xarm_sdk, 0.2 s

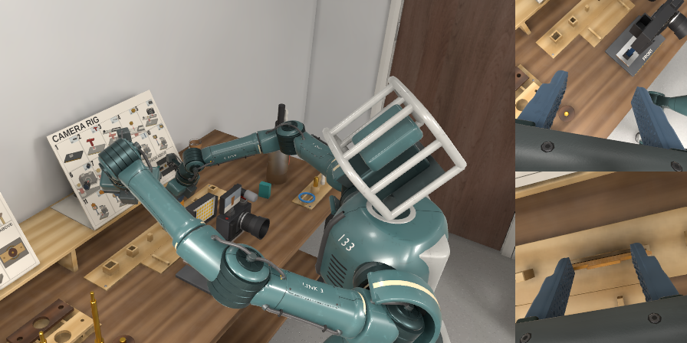R 579 -499 85, 35 -20 -91, -50 -87 0, 58. L 563 -27 442, 2 -61 -80, -100 -2 -1, 66. Base. Camera 308 925 1120, 0 -85 -53, -100 -4 5
right.set_servo_cartesian([579.1, -499.0, 84.5, -179.7, -23.9, -30.2])
right.set_gripper_position(448)
left.set_servo_cartesian([562.6, -27.5, 441.8, -179.4, -37.3, -89.3])
left.set_gripper_position(507)
base.move(0.0, 0.0, 0.0)

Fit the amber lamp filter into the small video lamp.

right.set_gripper_position(139)
